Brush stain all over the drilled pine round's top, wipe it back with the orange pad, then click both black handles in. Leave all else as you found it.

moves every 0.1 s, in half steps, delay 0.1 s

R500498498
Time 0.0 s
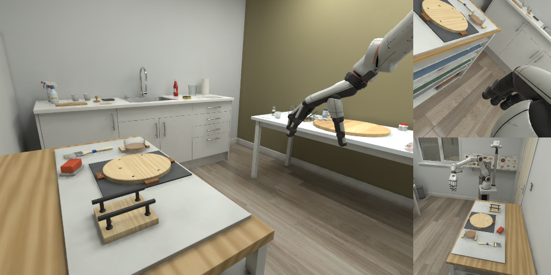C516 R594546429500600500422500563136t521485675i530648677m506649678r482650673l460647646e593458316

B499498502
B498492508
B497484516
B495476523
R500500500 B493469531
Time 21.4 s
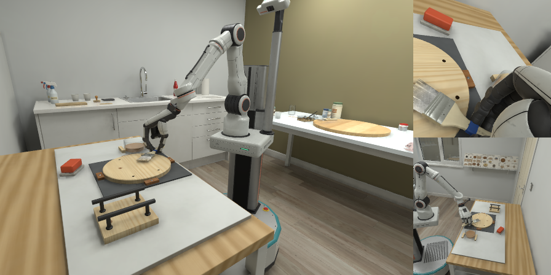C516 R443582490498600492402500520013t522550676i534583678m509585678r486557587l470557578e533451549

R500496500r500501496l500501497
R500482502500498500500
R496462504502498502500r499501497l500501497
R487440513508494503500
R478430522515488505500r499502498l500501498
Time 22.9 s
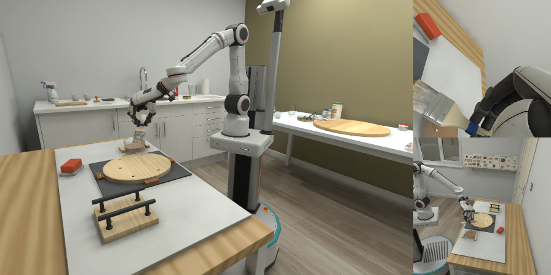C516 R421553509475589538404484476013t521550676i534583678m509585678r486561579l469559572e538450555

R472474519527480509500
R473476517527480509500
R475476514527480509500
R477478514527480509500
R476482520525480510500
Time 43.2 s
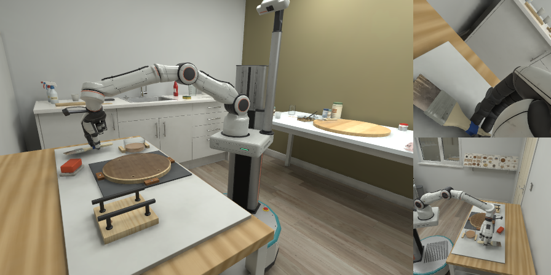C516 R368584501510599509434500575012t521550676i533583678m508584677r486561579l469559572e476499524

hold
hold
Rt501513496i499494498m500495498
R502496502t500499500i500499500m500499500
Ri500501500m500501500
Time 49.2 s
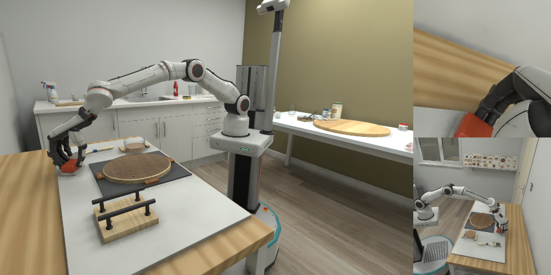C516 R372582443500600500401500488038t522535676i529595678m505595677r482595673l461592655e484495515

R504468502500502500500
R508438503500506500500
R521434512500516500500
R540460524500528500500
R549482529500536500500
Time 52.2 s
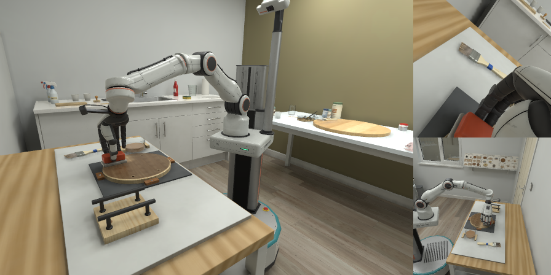C516 R408576451500600500438500578038t522536676i529595678m505595678r483595673l461592655e497489505

R563502408
R566504409
R573504425
R588504451
R602504478
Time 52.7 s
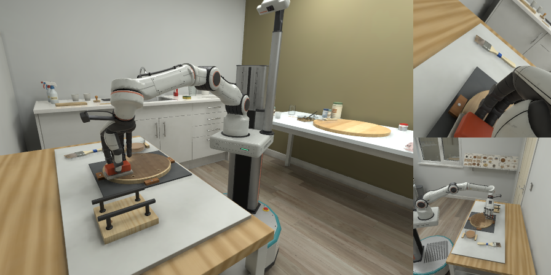C516 R424576427499600500438499578038t522536676i529595678m505595678r483595673l461592655e503503492

R609504506500500498500
R584502536
R533502567
R484502586
R455502593
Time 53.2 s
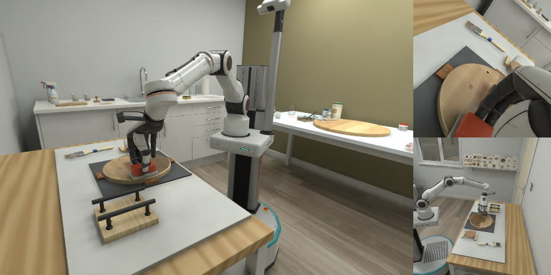C516 R443576433499600500437500578038t522535676i529595678m505595678r483594673l461592655e513482501

R440502592
R437502592
R437502592
R439502592
R446502592
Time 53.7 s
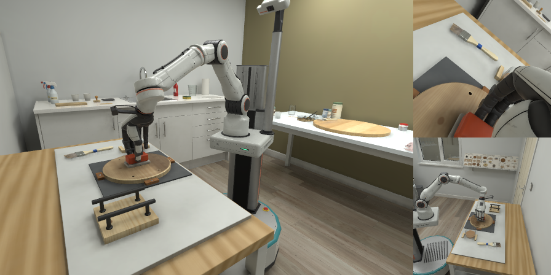C516 R429576455500600500437500578038t521535676i529595678m505595678r483594673l461592655e509474511

R463502592
R505500576
R561500548
R598502519
R606502496
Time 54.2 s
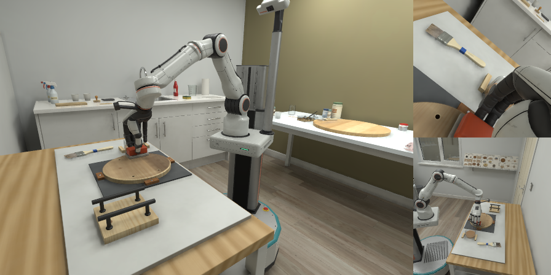C516 R426576475500600499437501578038t521535676i529595678m505595678r483594673l461592655e512466523

R595500467
R578502436
R566502417
R564502412
R558502408
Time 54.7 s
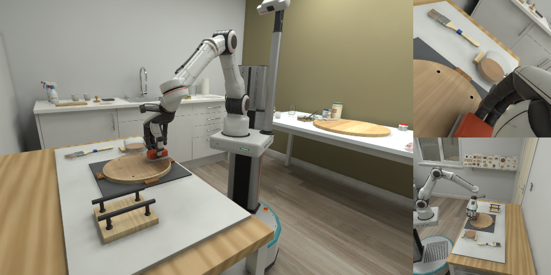C516 R451576461499600500438499578038t521535676i529595678m505595678r483594673l461592655e522465517

R547502403
R525502409
R499504424
R487504449t500525494i500486497m501493498r500495498
R492502477
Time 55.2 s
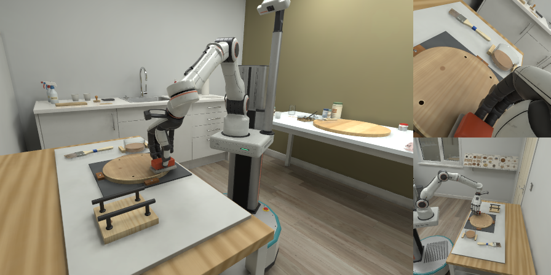C516 R459576440500600501438499578038t521535676i529595678m505595678r483595673l461592655e521474505

hold
hold
hold
R470486503500498500500
R438470504500494500500
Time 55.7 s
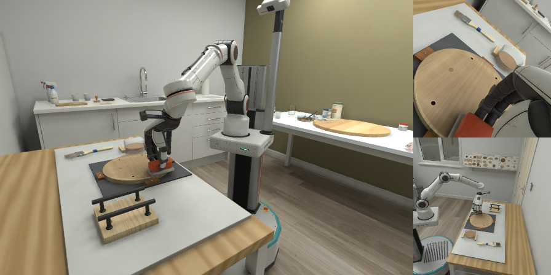C516 R457576437500600500438500578038t521535676i529595678m506595678r482595673l461592655e520476503

R412470506500484498500
R406482509498474498500
R400492510498466500500
R402494509498464502500
R404496507498462502500
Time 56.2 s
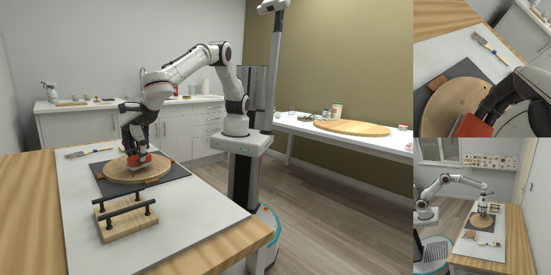C516 R432571439501600501422500563038t521535676i529594678m506595678r482594672l461592655e511477507

R404498507496462502500
R402498507496464502500
R402496507496464502500
R402496507496464504500
R402496507496462504500
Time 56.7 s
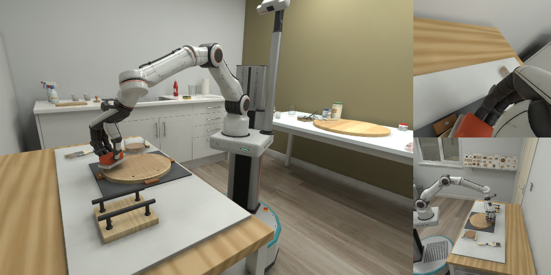C516 R406571441502600501405501532038t521535676i529594678m506595678r482594672l461592655e501480511

R404496507496462502500
R404494507496464502500
R402496507496464504500
R406504507496466504500
R434528506496476502500
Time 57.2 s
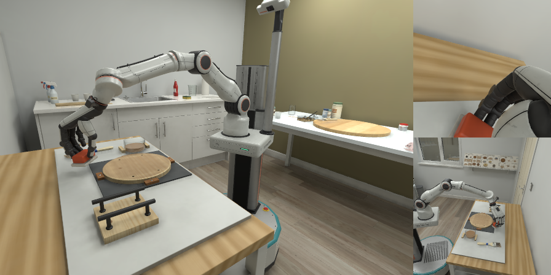C516 R379572443501600501400501497038t521535676i529594678m506595678r482594672l461592655e488490515

R466552503496488502500
R490550499
R498532498498500504500
R502512500
R504504500
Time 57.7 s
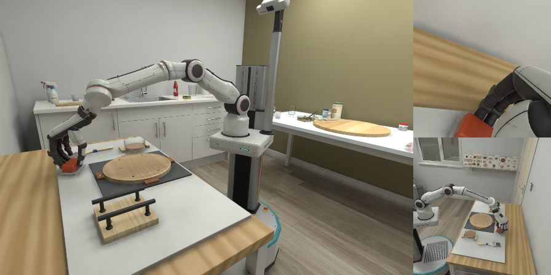C516 R372582443501600501401501489038t521535676i529594678m506595678r482594672l461592655e484495514

hold
hold
R502502500t501513497i500493498m500497499r500498499
Rt501500500i500499500m500499500r500499500
R502500500t500499500i500501500m500501500r500501500l500501500
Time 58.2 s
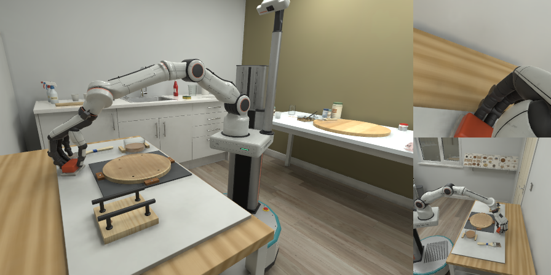C516 R372582443500600500401500489039t521534676i529594678m506595678r482594672l461592655e484495514

Rt500499500i500502500m500502500r500502500l500502500
R504498500t500499500i500503500m500503500r500503500l500503500
R504490502t500498500i500503500m500503500r500503500l500504500
R502464502t500495500i500507500m500506500r500507500l500510500
R506436503500504500500t500497500l500512500
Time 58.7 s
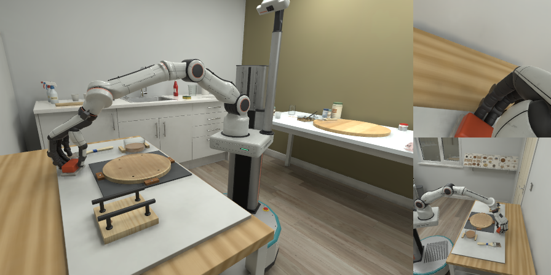C516 R372582443500600500401500489045t521532677i529598678m506598678r482597672l461595655e484495514

R527418511500518500500t500499500i500504500
R550418521500534500500t500501500
R565432526502546500500
R573454529502552498500
R575476531504552498500
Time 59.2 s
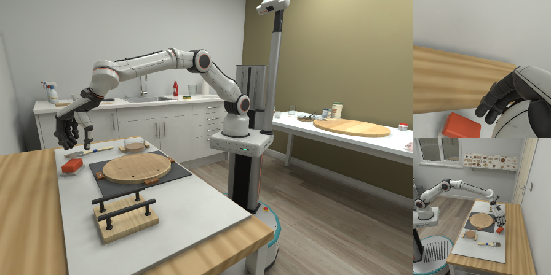C516 R381563447499600499401500512053t521529677i530603678m506603678r482603672l460607655e492484516

R575490531504554498500
R573498529504554498500
R573500531504552498500
R573500531504552498500
R569500530504548496500
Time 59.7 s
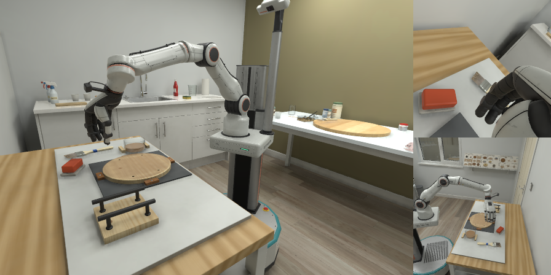C516 R402559456498600499422500563052t521529677i529603678m506603678r482603672l460607655e502476515

R554500523504540496500
R540500516504528498500
R523502510502516498500
hold
hold
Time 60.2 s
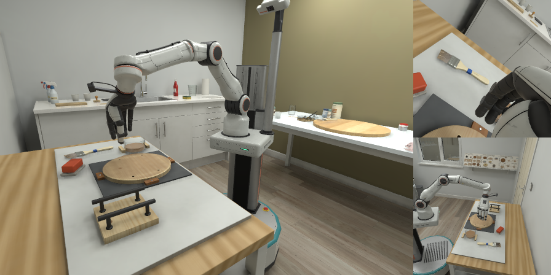C516 R413560460499600499443500582052t521529677i529603678m506603678r482603672l460607655e504476514

hold
B502502500
B507509500
B514518500
B521527500
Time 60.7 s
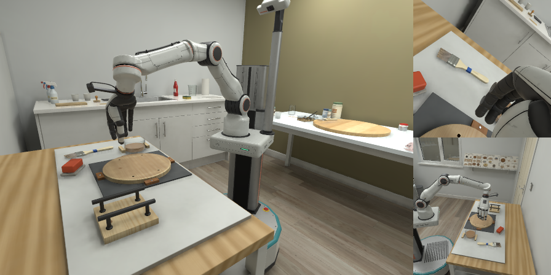C516 R414560459500600499443500582052t521529677i530603678m506603678r482603672l460607655e504477512

R504498500502500500500l500499500 B527534500
B532541500
B536546500
B539549500
B539550500
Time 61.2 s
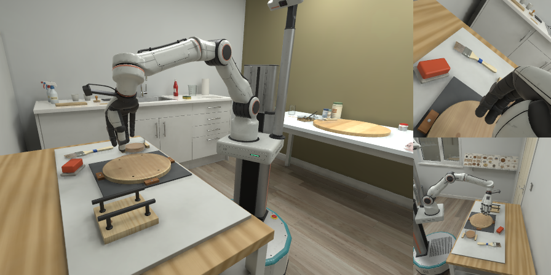C516 R425560432500600500443500582052t521529677i530603678m506603678r482603672l460606655e516477482

B540551500
B538548500
B535545501
B530539501
R500498504 B526533500
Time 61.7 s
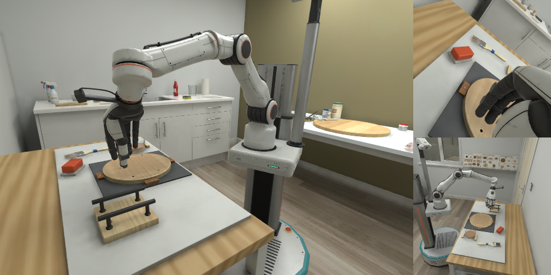C516 R438560401500600501443500582052t521529677i530603678m506603678r482603672l460606655e529477452

B519524500
B512515500
B505507500
hold
hold
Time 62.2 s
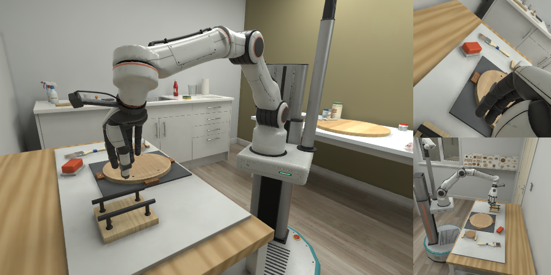C516 R442560390500600501443499582052t521529677i530603678m506603678r482603672l460606655e532477443

hold
hold
hold
hold
R505530491t500505500i500494500m500495500r500495500l500496500
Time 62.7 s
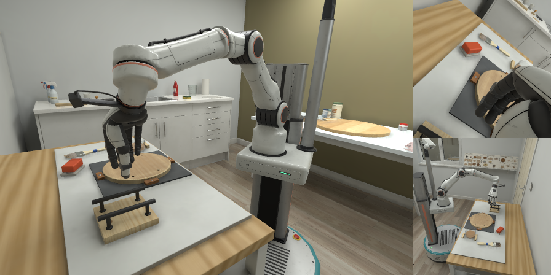C516 R442560390500600500443500582052t521529677i530603678m506603678r482603672l460606655e532477443

R508562481
R510572479t500505500i500494500m500495500r500495500l501495500
R507556485t500504500i500494500m500495500r500495500l501495500
R505538493t500504500i500494500m500495500r500495500l500495500
R502526500t500504500i500494500m500495500r500495500l500495500
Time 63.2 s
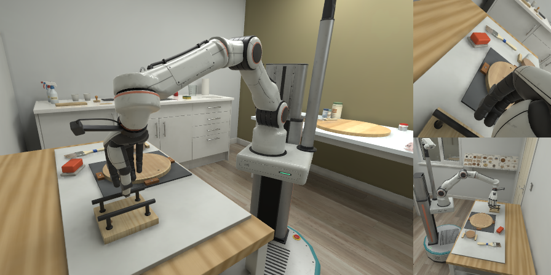C516 R444575386500600501442500582038t521536677i529595678m506595678r482596672l461600655e530483438

R502512502t500504500i500494500m500495500r500495500l500495500
Rt500504500i500494500m500495500r500495500l500494500
Rt500504500i500493500m500495500r500495500l500494500
Rt500505500i500493500m500495500r500495500l500494500
Rt500505500i500493500m500495500r500495500l500494500
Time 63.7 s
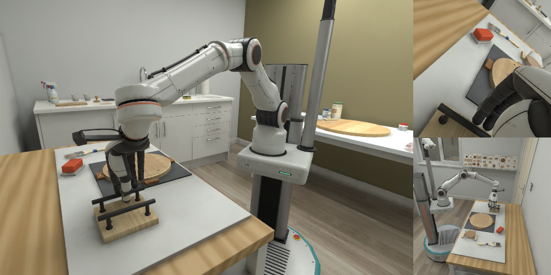C516 R444577386500600500442500582023t522542677i529585679m506587678r482588672l461591655e530483438

Rt500505500i500493499m500495500r500495500l500494500
Rt500505500i500493499m500495500r500495500l500494500
Rt500505500i500494500m500495500r500495500l500494500
Rt499500500i501500500m500495500r500495500l500494500
R500498502i500500499m500495500r500495500l500495500
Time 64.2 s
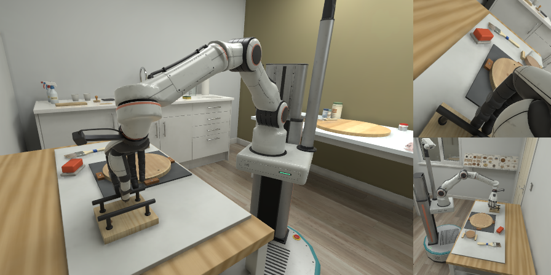C516 R444577386500600500442500582010t522547677i530577679m506580678r482580673l461581656e530483438

Rt500500499m500495500r500495500
Rt500506499i500496500m500500499r500493500l500496499
Rt501511498i500494499r500495500
Rt501514497i500492498m500500499r500499499
Rt501514496m500498499r500497499
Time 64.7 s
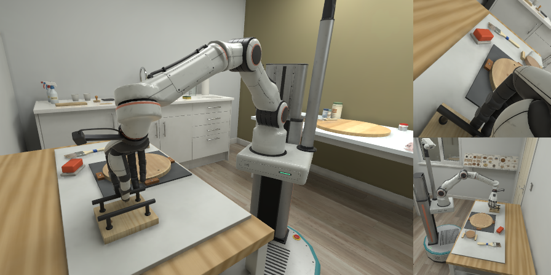C516 R444577386500600500442500582009t521547677i530576679m506577678r482574674l460575655e530483438

hold
R502496502t501512496r501497499
R502480502t501512497r501496498
R500458504
R496438516
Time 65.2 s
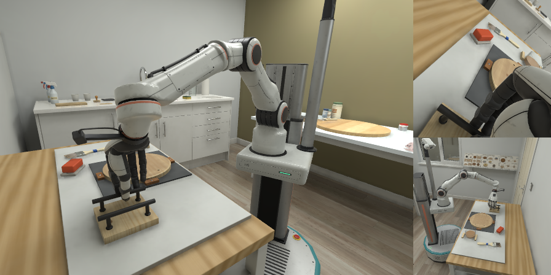C516 R444576386500600501442500582008t521548677i531576679m506577677r482575673l460575655e530482438

R491434537500498500500m500499500r500498499
R484456566
R479484590
R476500603500500500500
R474498603500498500500
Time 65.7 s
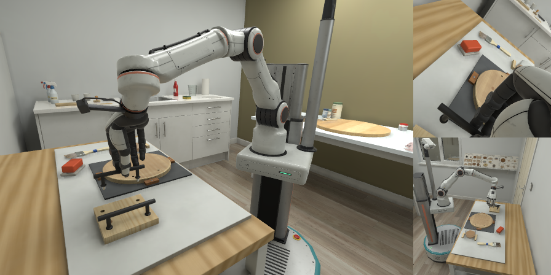C516 R439564402500600500441500581007t522548677i531576679m506577677r482574673l460574655e533471451

R476498603500498500500
R476498603
R476498603500498502500
R475496601
R478496603t500512497i499492497
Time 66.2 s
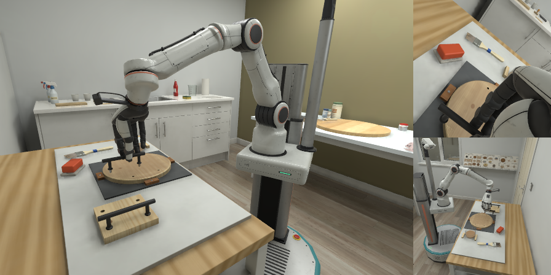C516 R432564430500600499439501579007t522548677i531576679m506577677r482574673l460574655e536463465

R477498601
R476498603502498502500
R475498601
R475496601
R477500597
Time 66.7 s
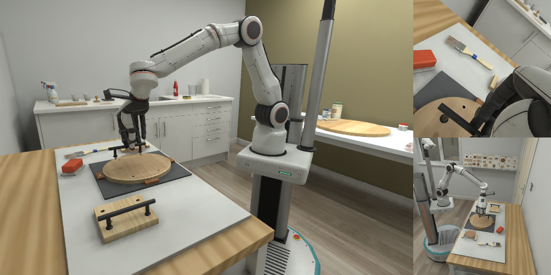C516 R426564455500600499438500579007t522548677i530576679m506577677r482574673l460574655e537460474

R481508578500498500500
R489518551
R496512522502500502500
R501504506
hold
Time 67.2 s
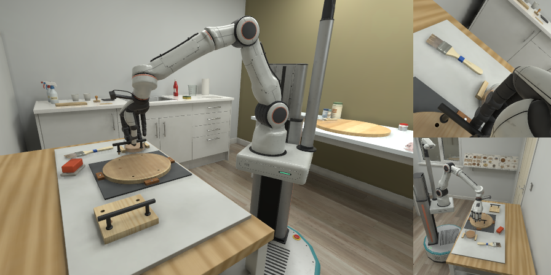C516 R421567473501600499437501578007t522548677i530576679m506577678r482574673l460574655e536459479

hold
hold
hold
R502498498
hold
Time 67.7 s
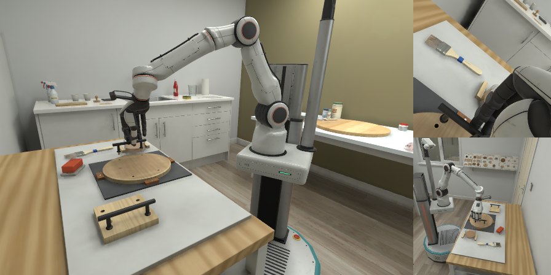C516 R421567473500600500438500578007t522548677i530576679m506577678r482574673l460574655e535459479

Rt499511497i499491497r501498499
hold
hold
R500500500498500498500
R500504500496500496500
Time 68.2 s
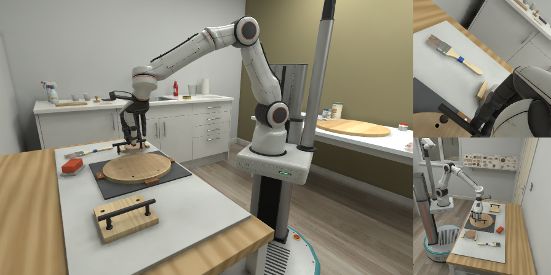C516 R421567473500600500438500578007t522548677i530576679m506577678r482574673l460574655e535460479

R500506500493500495500
R500508500491500495500
R500508500491500495500
R500508502
R502508502498500498500
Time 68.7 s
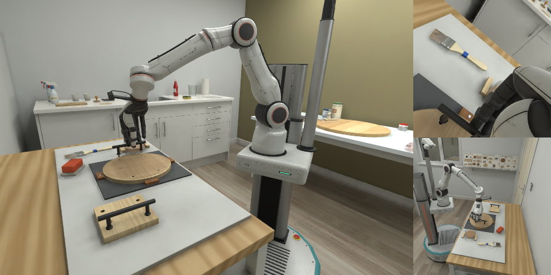C516 R421570472505600494438508578007t522548677i530576679m506577678r482574673l460574655e533461480

R502508502
R502508502
R502508502
R502510500
R502510500
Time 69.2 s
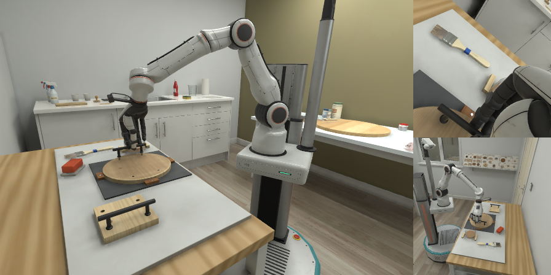C516 R421573473506600493438509578007t522548677i530576679m506577678r482574673l460574655e532461480

R502498500
hold
hold
hold
hold
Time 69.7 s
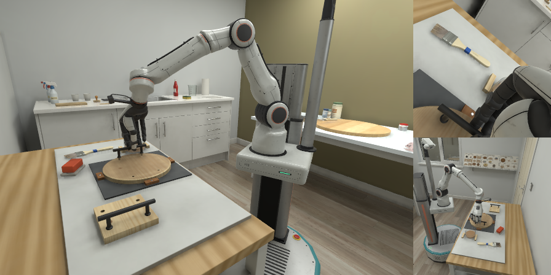C516 R421573473506600493438509578007t521548677i530576679m506577678r482574673l460574655e532461480

hold
hold
hold
R502500500500498500500
R502504500
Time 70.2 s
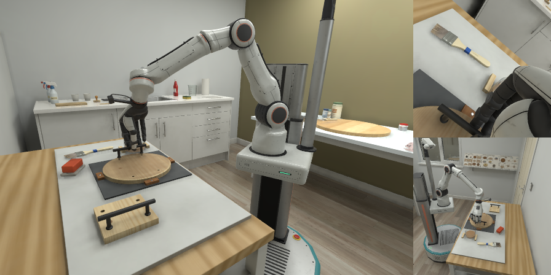C516 R421573473506600493438509578007t521548677i530576679m506577678r482574673l460574655e532461480

R502508500
R502508500
hold
hold
R502498500t500508498i499494498m500500499r500499500
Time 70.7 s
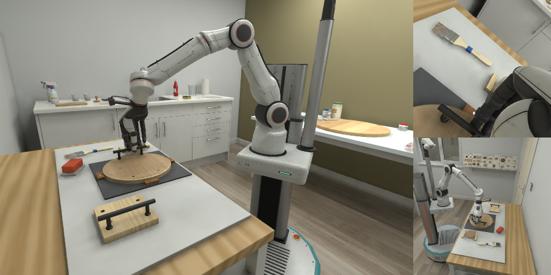C516 R421575473506600493437509577007t521548677i530576679m506577678r482574673l460574655e531461480

Rt500502499i500498499m500500499r500499500
Rt500499500i500501500m500501500r500501500l500501500
Rt500499500i500501500m500501501r500502500l500502500
Rt500499500i500502500m500503501r500503500l500503500
Rt500498500i500502500m500503500r500503500l500503500
